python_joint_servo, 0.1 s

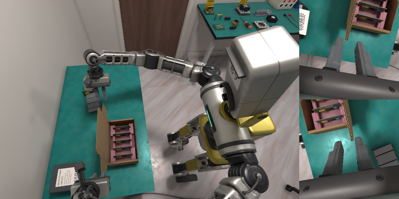R joints 87 28 -59 51 -87 102 -68, 582 -196 237, -2 43 -90, 100 4 0, 21. L joints 94 32 -77 61 -73 91 -56, 569 164 240, 1 -42 -91, -100 -4 0, 22. Torso joints 424. Base. Camera 403 219 894, -8 -51 -86, -99 10 4
right.servo_j([1.517, 0.495, -1.034, 0.882, -1.515, 1.784, -1.181])
right.gripper.move(0.021)
left.servo_j([1.636, 0.567, -1.346, 1.065, -1.280, 1.595, -0.982])
left.gripper.move(0.022)
torso.move(0.424)
base.move(0.000, 0.000, 0.000)

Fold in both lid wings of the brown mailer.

right.servo_j([1.518, 0.491, -1.038, 0.874, -1.521, 1.780, -1.187])
